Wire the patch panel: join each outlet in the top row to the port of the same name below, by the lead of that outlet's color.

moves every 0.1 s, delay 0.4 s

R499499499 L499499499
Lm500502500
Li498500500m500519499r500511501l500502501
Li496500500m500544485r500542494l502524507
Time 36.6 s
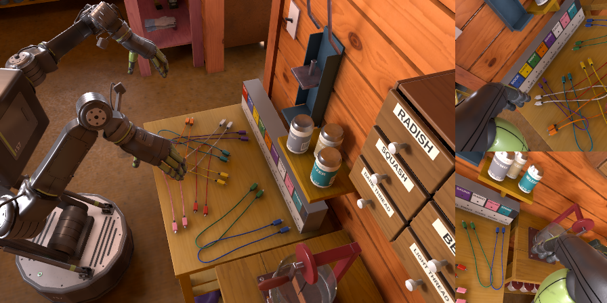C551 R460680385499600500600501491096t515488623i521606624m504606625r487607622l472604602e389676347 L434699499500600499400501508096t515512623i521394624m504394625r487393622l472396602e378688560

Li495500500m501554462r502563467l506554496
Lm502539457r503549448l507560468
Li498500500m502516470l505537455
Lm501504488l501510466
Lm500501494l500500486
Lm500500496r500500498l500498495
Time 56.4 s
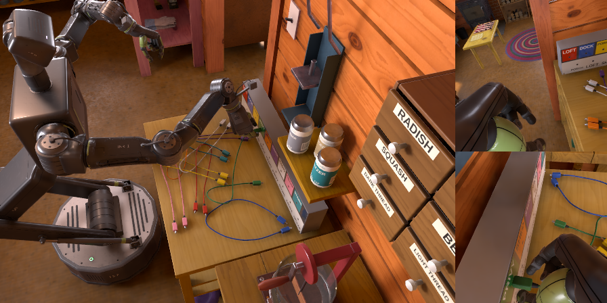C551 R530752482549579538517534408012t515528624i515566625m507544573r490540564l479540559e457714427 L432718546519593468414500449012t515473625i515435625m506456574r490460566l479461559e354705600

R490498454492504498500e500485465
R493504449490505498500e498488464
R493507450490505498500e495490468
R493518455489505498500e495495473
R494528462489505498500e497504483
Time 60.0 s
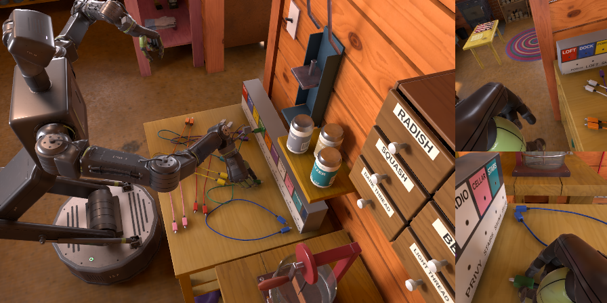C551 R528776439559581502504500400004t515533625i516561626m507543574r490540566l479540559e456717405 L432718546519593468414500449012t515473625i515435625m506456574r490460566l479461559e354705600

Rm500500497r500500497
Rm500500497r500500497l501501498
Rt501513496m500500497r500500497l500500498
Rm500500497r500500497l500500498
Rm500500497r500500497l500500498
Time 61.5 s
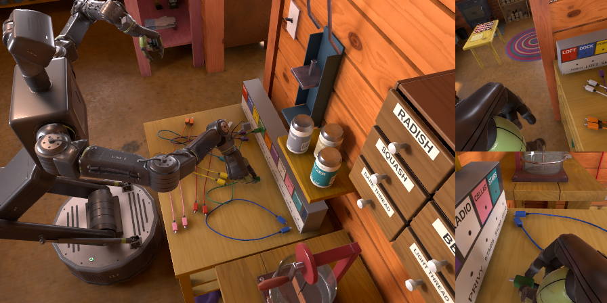C551 R527770439559581502504500400003t515534624i516559625m507545563r490541557l478542551e456714404 L432718546519593468414500449012t515473625i515435625m506456574r490460566l479461559e354705600

hold
R501498500502499501500
R502496499504497501500t503521492i504480492r500500501
R504494499507496502500t503527489i505474488
R507495499510495503500t503527488
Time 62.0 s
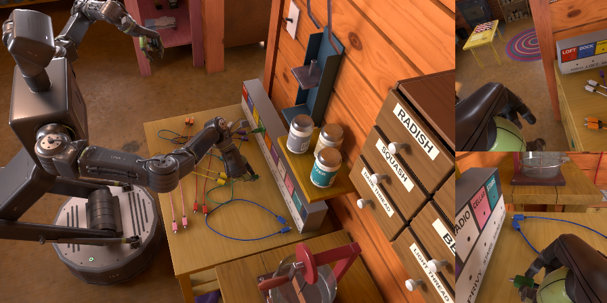C551 R526768438559581502504500400003t515534624i516559625m507545563r490543556l478542551e456712402 L432718546519593468414500449012t515473625i515435625m506456574r490460566l479461559e354705600

R510496499512493504500t504527488i503473487r500500499
R512496499512492504500
R512497500512493503500
R511498500510494503500
R510499501508495503500
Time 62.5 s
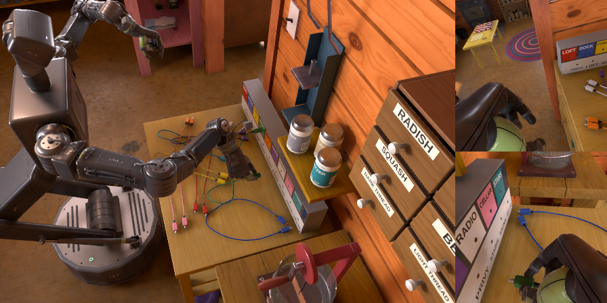C551 R528766439555582516510513401002t515535624i516559625m507545563r490543557l478542551e455711398 L432718546519593468414500449012t515473625i515435625m506456574r490460566l479461559e354705600

R510500501506497502500
R509500501503498501500
R506500501502499501500
R503500500
hold
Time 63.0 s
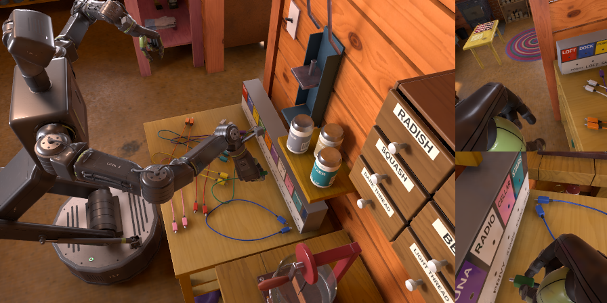C551 R535766440547580537520532407002t515535624i516559625m507545563r490543556l478542551e454711393 L432718546519593468414500449012t515473625i515435625m506456574r490460566l479461559e354705600

hold
hold
R501498499500501499500
R503498499
R504499500500501500500
R504499501
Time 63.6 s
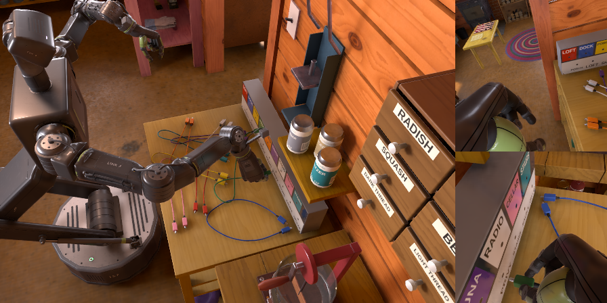C551 R537766441545580540521534408002t515535624i516559625m507545563r490543556l478542551e454712394 L432718546519593468414500449012t515473625i515435625m506456574r490460566l479461559e354705600

R503499501
R503498500
R502499500
R502499501
R503499501
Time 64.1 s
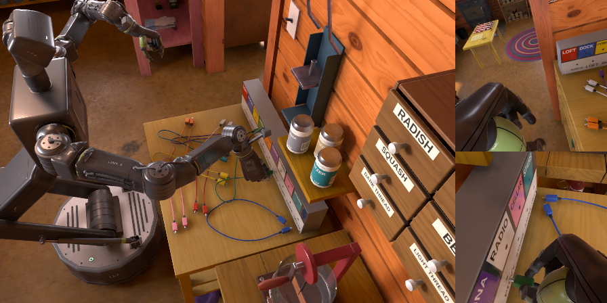C551 R539766441546579539519534408002t515535624i516559625m507545563r490543556l478542551e455712396 L432718546519593468414500449012t515473625i515435625m506456574r490460566l479461559e354705600

R503498501
hold
hold
hold
R502499502t506529487i506470485
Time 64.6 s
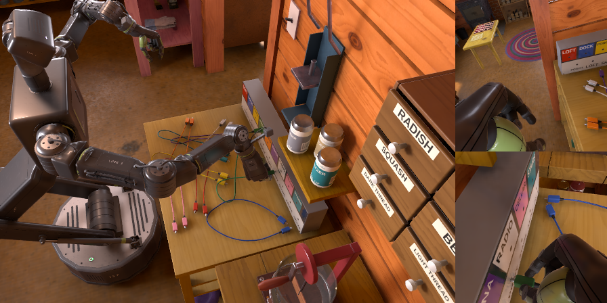C551 R541766441546580539519534408002t515536623i516559625m507545563r490543556l478542551e455712398 L432718545519593468414500449012t515473625i515435625m506456574r490460566l479461559e354705600

R504499504t506530486
R505499505
R505499505i506469484
R506499506
R506498506
R504498506
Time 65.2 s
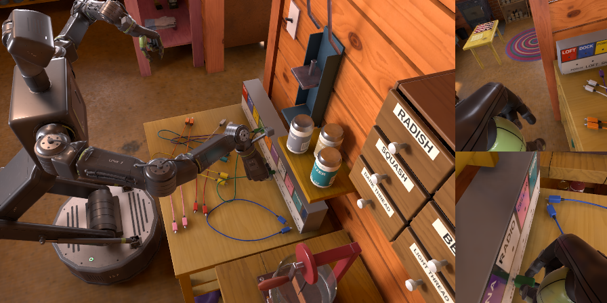C551 R542766442546580539519534408001t515536623i516559625m507545563r490543556l478542551e456712400 L432718545519593468414500449012t515473625i515435625m506456574r490460566l479461559e354705600

hold
hold
R501498503t504515495i503483494
R499499500t500499500i500499500
R499499500t500498500i500502500
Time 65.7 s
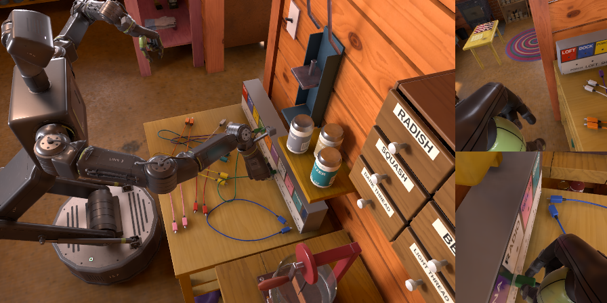C551 R543766442546580538518534408001t514536623i516560625m507545563r490543556l478542551e456713402 L432718545519593468414500449012t515473625i515435625m506456574r490460566l479461559e354705600

Rt500496500i500504500
R499498500t500496500i500503500
R497496499
hold
R499498498
Rt500499500i500500499m500500501r500500501
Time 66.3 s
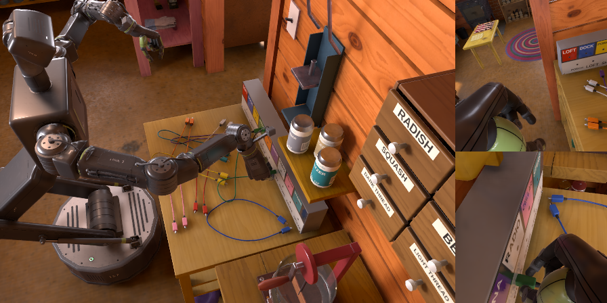C551 R543766443546580539519534408005t514534623i516563626m507545563r490543556l478542551e456712401 L433718546519593468414500449012t515473625i515435625m506456574r490460566l479461559e354705600

Rt501498500m500499505r500499502l500499501
Rt501498501m500498507r500498506l501498505
R497496498t501498501m499499507r500499504l500498504
R494492497i499501501m499501504r500497504l500500504
R491487494m499501503r500498504l500499504
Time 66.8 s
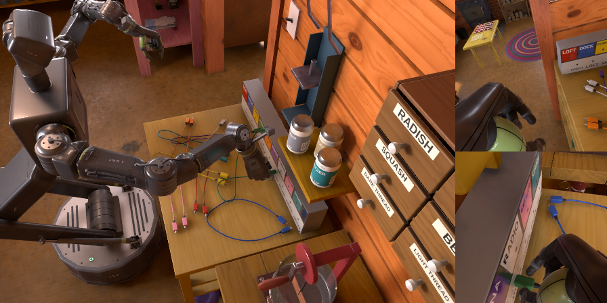C551 R542766442546579539519534408009t514531623i516565625m507545563r490543556l478542551e456712400 L432718546519593468414500449012t515473625i515435625m506456574r490460566l479461559e354705600

R488484491m500500502l501499504
R486479488m500500502
R485478482498499499500m500500502r500501501
R489484470496498498500r500501501
R496492459494496497500
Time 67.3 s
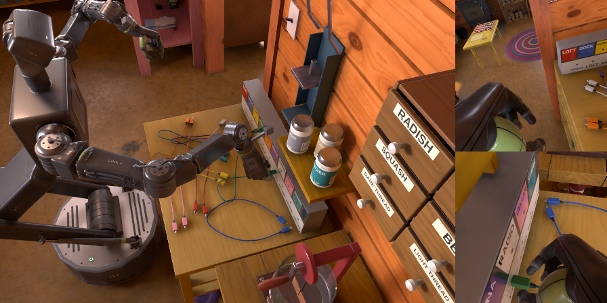C551 R540763441546579539519534408012t515528624i515566626m506544571r490539563l478540557e455711396 L432718546519593468414500449012t515473625i515435625m506456574r490460566l479461559e354705600

R502497454492495497500
R505498453492495497500
R506499454492495496500
R506501454492494495500
R505505455492494495500
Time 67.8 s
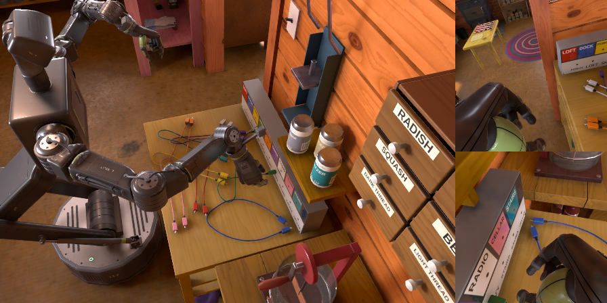C551 R535755427548580536523528407012t515528624i515566626m506543574r490540565l479539559e450707382 L432718546519593468414500449012t515473625i515435625m506456574r490460566l479461559e354705600

R505509456492495495500
R504513463493495496500
R503514470495496496500
R502512479496497497500
R501509485497498498500
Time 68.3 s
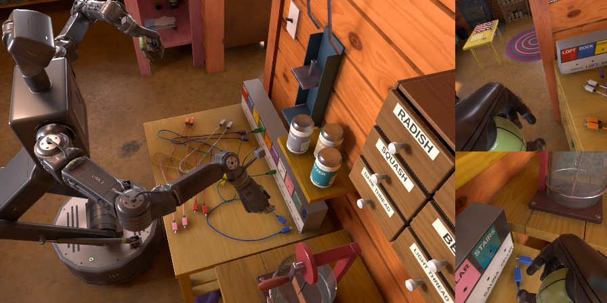C551 R538756402550582529535512407012t515528624i515566626m506544574r490540566l479539559e442708369 L432718545519593468414500449012t515473625i515435625m506456574r490460566l479461559e354705600

R500504493
hold
R499498500
R499498500
hold
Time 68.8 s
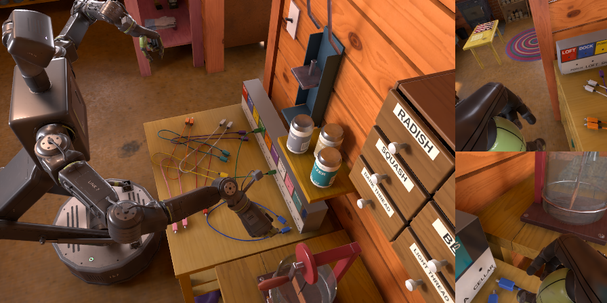C551 R540763387553581525542501409012t515528624i515566626m506544574r490540566l479539559e437711363 L432718545519593468414500449012t515473625i515435625m506456574r490460566l479461559e354705600

hold
R499498501
hold
hold
R499498501
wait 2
R503503502
R508507504500501500500
R512511506
R514513507500502499500e514503518
R513516507
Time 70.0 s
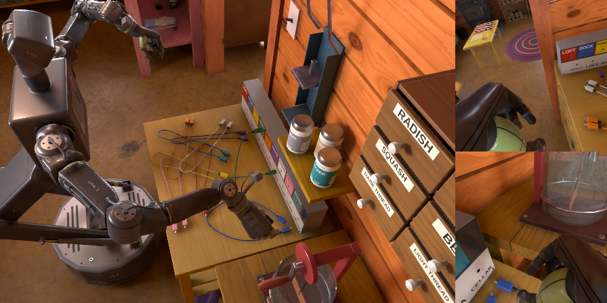C551 R540763386553581525542500409012t515528624i515566626m506544574r490540566l479539559e437711363 L432718545519593468414500449012t515473625i515435625m506456574r490460566l479461559e354705600

R511515506
R507514504
R505510502500501500500
R502507501
R501503501
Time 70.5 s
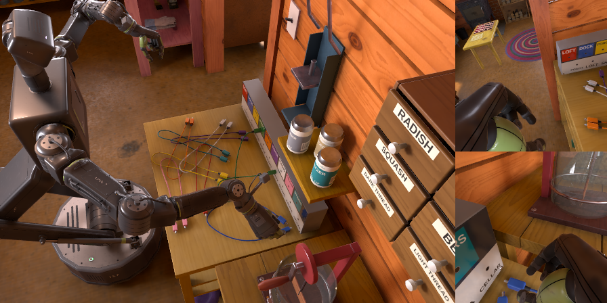C551 R547770389554581524540500408012t515528624i515566626m506544574r490540566l479539559e443713371 L433718545519593468414500449012t515473625i515435625m506456574r490460566l479461559e354704600

hold
R499499500
hold
hold
R499499500t500505500i501493500
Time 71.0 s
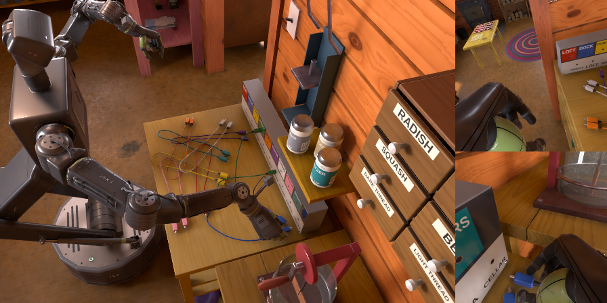C551 R550775390554581523539500408012t515528624i515566626m506544574r490540566l479539559e446716375 L432718545519593468414500449012t515473625i515435625m506456574r490460566l479461559e354704600

hold
Rt500505500i501492499
Rt500504500i501493499
Rt500502499i500496499
Rt501508497i501492497m500500498r500500499l500500499
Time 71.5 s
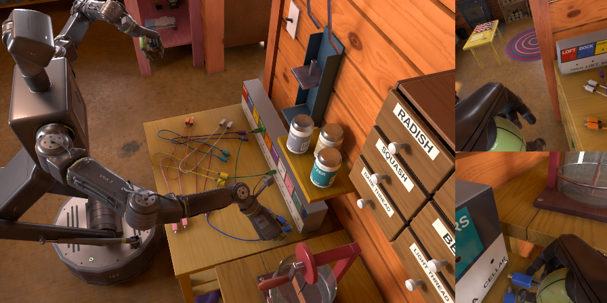C551 R550776390554581523539500408008t515530624i515563626m506544574r490540566l479539559e446716375 L432718545519593468414500449012t515473625i515435625m506456574r490460566l479461559e354704600

Rt501513495i502487495m500500497r500500497l500500497
Rt501515495i502486495m500500497l501500497
Rm500500497r500500497
Rm500500497r500500497l501501498
Rm500500497l500500498
